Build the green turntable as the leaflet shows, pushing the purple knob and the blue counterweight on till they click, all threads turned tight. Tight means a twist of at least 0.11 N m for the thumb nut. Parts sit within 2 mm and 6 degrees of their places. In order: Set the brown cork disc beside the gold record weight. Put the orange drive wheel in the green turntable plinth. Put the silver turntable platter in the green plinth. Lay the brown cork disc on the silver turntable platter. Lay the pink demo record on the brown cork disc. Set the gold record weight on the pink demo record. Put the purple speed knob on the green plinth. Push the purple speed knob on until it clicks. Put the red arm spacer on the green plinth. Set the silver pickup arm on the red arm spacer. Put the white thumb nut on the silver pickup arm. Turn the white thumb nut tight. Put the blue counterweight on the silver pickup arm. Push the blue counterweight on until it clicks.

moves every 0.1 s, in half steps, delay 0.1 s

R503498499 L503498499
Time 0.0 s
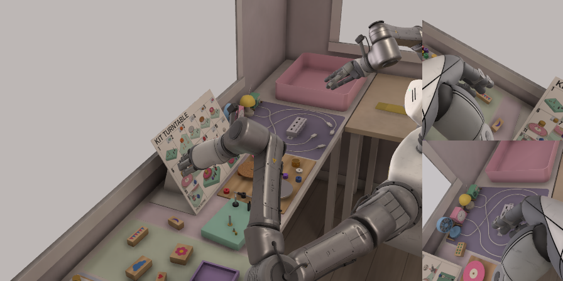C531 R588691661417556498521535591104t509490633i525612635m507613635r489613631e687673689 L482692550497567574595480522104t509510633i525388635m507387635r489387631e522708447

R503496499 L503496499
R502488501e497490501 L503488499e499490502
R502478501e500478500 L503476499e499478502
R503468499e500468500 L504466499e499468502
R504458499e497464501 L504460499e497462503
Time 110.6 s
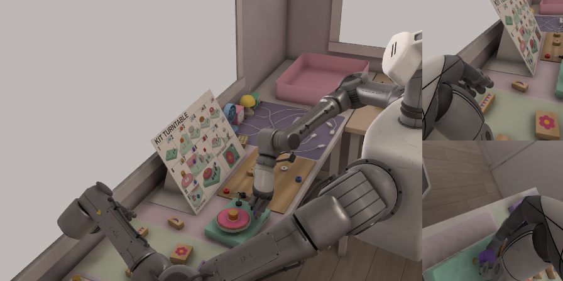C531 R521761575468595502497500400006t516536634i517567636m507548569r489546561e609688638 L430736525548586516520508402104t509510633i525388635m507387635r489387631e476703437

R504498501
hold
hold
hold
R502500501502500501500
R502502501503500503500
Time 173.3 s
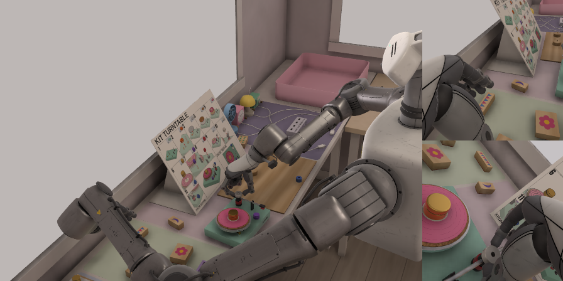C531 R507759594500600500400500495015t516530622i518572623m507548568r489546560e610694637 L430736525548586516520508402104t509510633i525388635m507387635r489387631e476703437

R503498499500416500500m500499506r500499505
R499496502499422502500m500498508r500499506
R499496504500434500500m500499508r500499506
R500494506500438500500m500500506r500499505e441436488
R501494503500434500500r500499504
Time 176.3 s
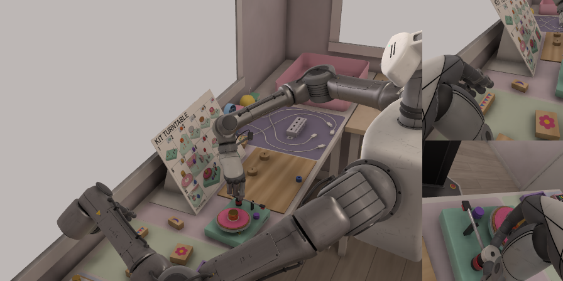C531 R506760594501600502508502400009t517533622i519568623m507547570r489544562e578676628 L430736525548586516520508402104t509510633i525388635m507387635r489387631e476703437

R506496502499596504500t501509497m500501498r500501499
R506498502499582504500t501509498r499502499e546458529
R504498501499572504500
R504498501499568502500
R507498498497562501500e540520512
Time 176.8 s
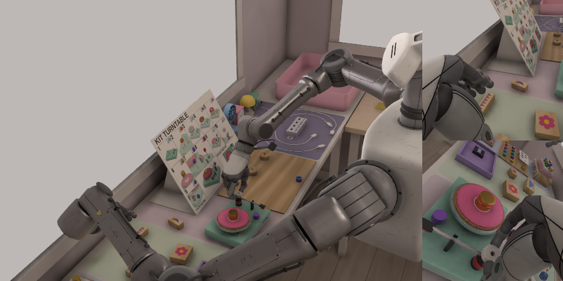C531 R506760594501600501435502424009t517533622i519569623m507548568r489547560e593667638 L430736525548586516520508402104t509510633i525388635m507387635r489387631e476703437

R508498494497558503500e567586513
R506498495499562504500e569620500
R505498497501578503500
R505498497501588503500t501507498i501493498m500501500
R503496497501560504500t500502499i500497499m500501500
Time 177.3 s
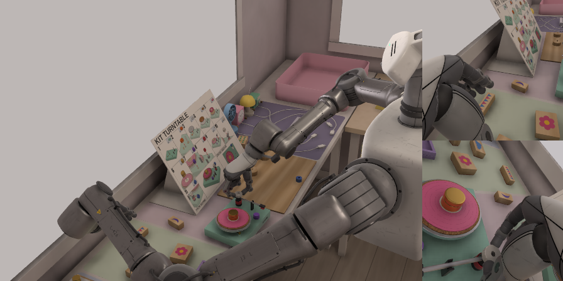C531 R507759594501600500402501478009t517533622i518569623m507548568r488547560e607686639 L430736525548586516520507402104t509510633i525388635m507387635r489387631e476703437

R503496499501524504500t500499500i500500499m500499500
Ri500500499m500499500
R503498499500502500500t500499500i500501500
Rt500499500
Rt500498500i500502500
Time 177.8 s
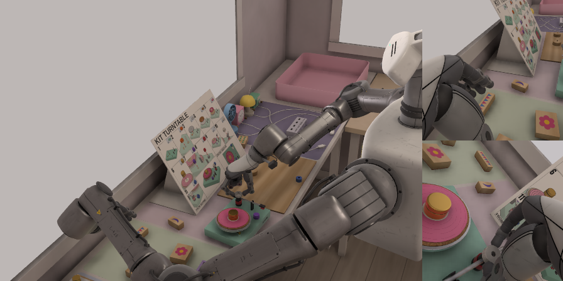C531 R507759594500600500400500498012t516531622i518571623m507548568r488547560e610695636 L430736525548586516520507402104t509510633i525388635m507387635r489387631e476703437

R501498498500492500500
R501498498500456500500
R503498499500422500500t500499500m500499505r500498505
R502496501500418500500t500499500m500498507r501497507
R501496503500426500500m500499508r501497507
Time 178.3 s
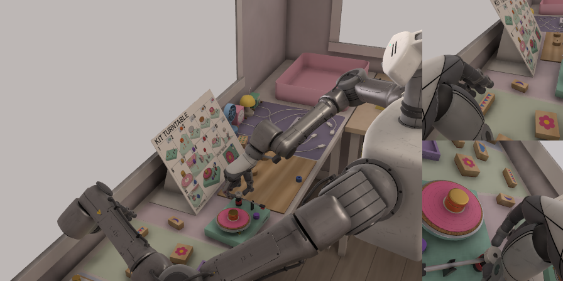C531 R507760593500600501408501460014t516529622i518573623m507547571r489545563e607686639 L430736525548586516520507402104t509510633i525388635m507387635r489387631e476703437

R501496504500434500500m500500507r500499506
R499494504500434500500m499501505e445460487
R501494498500432500500e464524482
R504496495499426497500r500500501
R503498497499414497500
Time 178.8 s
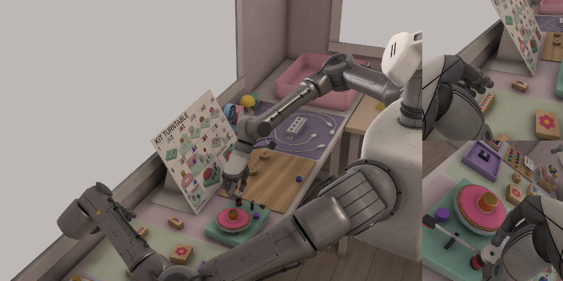C531 R506759594499600502451501413015t516529622i518573623m506547579r489544570e595671638 L430736525548586516520508402104t509510633i525388635m507387635r489387631e476703437

R501498496499404497500m500500501
R501498496499398497500e410522445
R504498495501396498500
R503496497501398498500e409506434
R503496497501398498500e413498431
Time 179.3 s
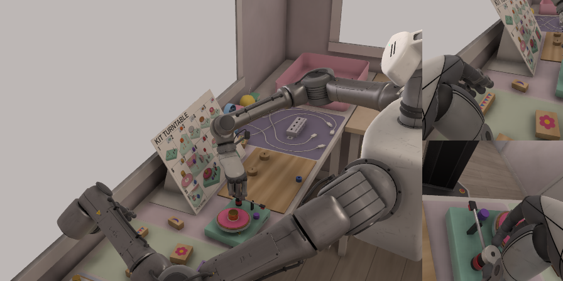C531 R506759594498600500539501408015t516529622i518573623m506547580r489544571e576678627 L430737525548586516520507402104t509510633i525388635m507387635r489387631e476703437

R503498499503396499500e420488433
R504498499505398497500t500502500i499499500
R504498499505398497500t501505500i500496500e449494449
R504498499503404499500t501505500
R503498499501440498500t501505500i501495500
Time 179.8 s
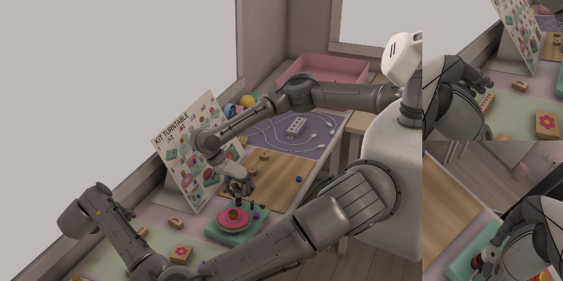C531 R506759593499600500598501478011t517532622i518571624m506547580r489544571e560676613 L430736525548586516520508402104t509510633i525388635m507387635r489387631e476703437

R504498499t500501500i500499500
R504498501502500501500t500505498i500496498m500501499r500500499
R504498501502510501500t501509497i501492497m500500496r500500497
R503498499500544500500t501509497
R502498501500580500500t501509497i502492497m500500497r500500497e513508512
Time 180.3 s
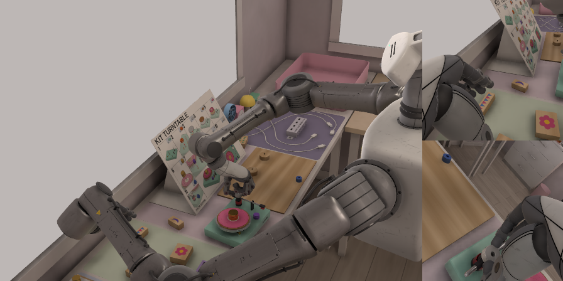C531 R506759593500600500599500488009t517534622i518570623m506547578r489544569e558676611 L430736525548586516520508402104t509510633i525388635m507387635r489387631e476703437

R504498501499596502500t500509497i501491497m500500497r500500497
R504498501499600502500t501510497m500500497r500500497
R504498501497600501500t501510497m500500497r500501497e554506548
R504498501497602501500t501510497m500500497r500501497
R504498501499602502500t501510497m501500497r500501497e575498557
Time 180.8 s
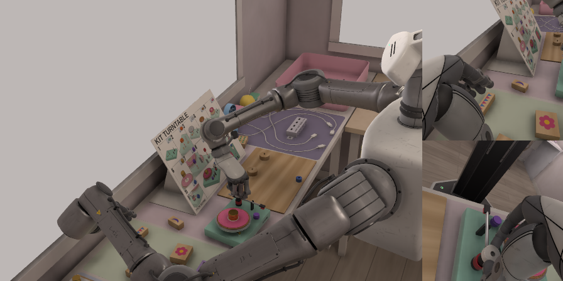C531 R506759594500600501551501414008t517534622i518569623m506547573r489544564e568677621 L430736525548586516520508402104t509510633i525388635m507387635r489387631e476703437

R504498499499602502500
R504498499497600503500t501511497i502491496m500501497r500501498e576482551
R504498501497598503500t501511497
R504498501499586504500
R504498499499572504500e534462519
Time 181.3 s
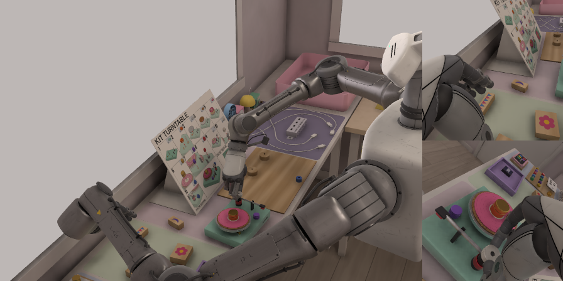C531 R506759594501600501461501408008t517534622i519569623m507548568r489546561e588672635 L430736525548586516520508402104t509510633i525388635m507387635r489387631e476703437

R503498499499566502500e512446510
R503500499499560502500e520478510
R504498495499556502500e552554514
R506498495499556502500
R506500495501566504500e564620497
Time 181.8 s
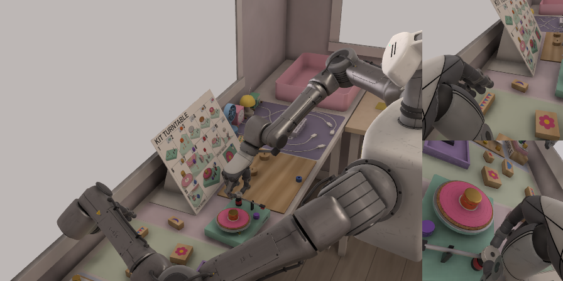C531 R506759594501600500417501445009t517533622i519569623m507548568r489546561e598668640 L430736525548586516520508402104t509510633i525388635m507387635r489387631e476703437

R504500495501584503500
R503496499501578504500t500506498i500495498
R501496498501544504500t500501500i500499500
R501498498501516503500t500499500i500501500
hold
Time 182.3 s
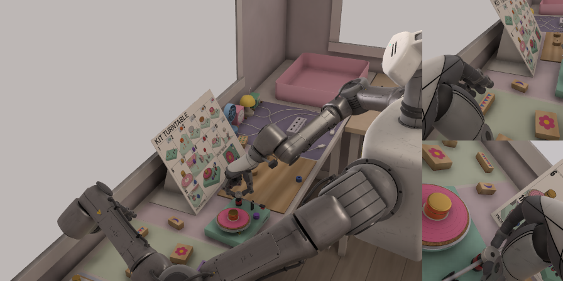C531 R507759594500600500400500497010t517532623i518569623m507548568r489546561e609693637 L430736525548586516520508402104t509510633i525388635m507387635r489387631e476703437

Rt500500499i500501500
Rt500499500i500501500
Rt500498500i500503500
R503498499500492500500i500502500
R504500499501480498500i500500499
R504500499501458498500t500499500i500499500m500499505r500499504
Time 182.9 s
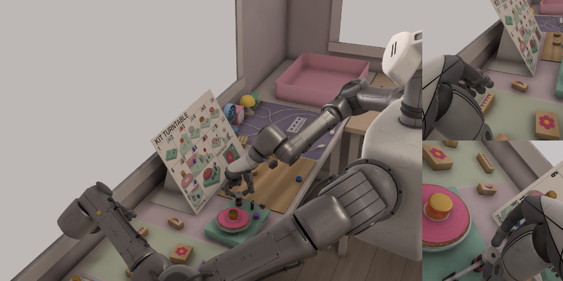C531 R507759594500600500400500493014t516529623i518572623m507548568r489546561e610694637 L430736525548586516520508402104t509510633i525388635m507387635r489387631e476703437

R503500499499428497500i500500501m500500506r500499506
R502498501498414499500i499501501m500500507r500499506
R499494504498424499500m500500506r500499506e427386500
R498494506500434500500m500500505
R499496502500430500500r500499503e455494484
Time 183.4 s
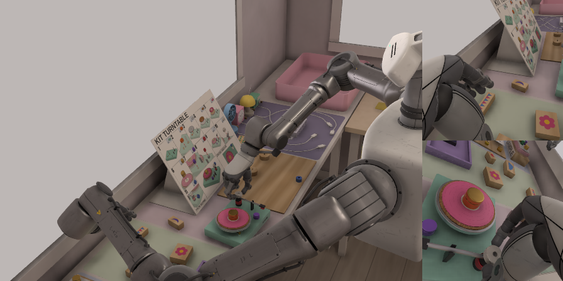C531 R507760594501600501424501435015t516529623i518573624m507547577r489544569e599671640 L430737525548586516520507402104t509510633i525388635m507387635r489387631e476703437

R503494499500418500500m500500502
R506496495499408497500
R504496495499404497500
R502498494499402497500
R501498496499402497500e410520441
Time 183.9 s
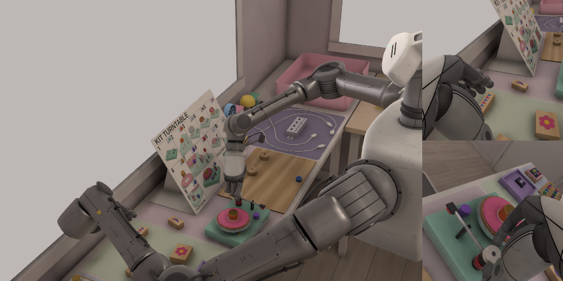C531 R506760594499600501495501400015t516529623i517573624m507547580r489543571e586676634 L430736525548586516520507402104t509510633i525388635m507387635r489387631e476703437

R503498497499400497500
R503496497501402498500e414504433
R503498497503402499500e418492433
R504498499503402499500
R504498499503400497500t501504500i501497500e441494442
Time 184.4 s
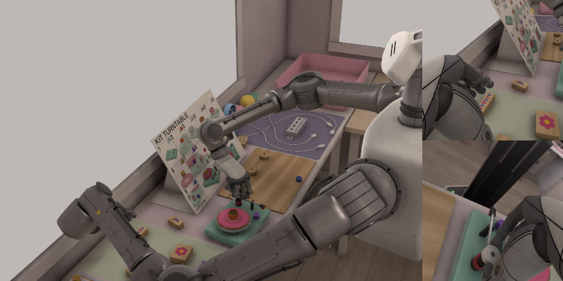C531 R506760593499600499576500435015t516529623i517573624m507547580r489543571e566677619 L430736525548586516520508402104t509510633i525388635m507387635r489387631e476703437

R504498499503400499500t501506500i501495500
R504496501503418499500i501495500
R504496501503456499500t500501500i499499500
Rt500504498i500496498m500500499
R504498499500502500500t501508497i501492496m500500497r500500497
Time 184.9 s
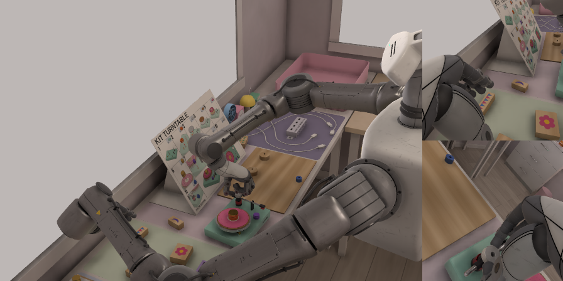C531 R506759593500600500600500495010t517532623i518570624m507547580r489543571e558676611 L430736525548586516520508402104t509510633i525388635m507387635r489387631e476703437

R503498499500520500500t501511496i502490495m500500496
R502498501502556501500t501510497r500500497e506504506
R504498501502586501500t501510497i502491497m500500497r500500497
R504496501500598500500t500510497i501491497m500500497r500500497e532508531
R504496501497602501500t501510497m500500497r500501497
